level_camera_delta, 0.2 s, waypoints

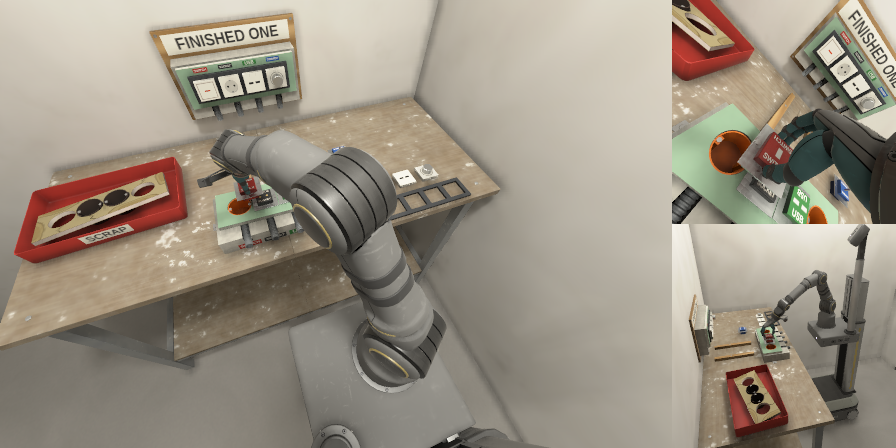R -238 511 483, 0 100 0, -34 0 94, 38, tips 13 14 104, 20 64 105, 6 65 105. Base. Camera 642, 0 82 57, 100 0 0

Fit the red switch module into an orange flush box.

R468513482500500500486t504537486i498481495m499481494 B500500500
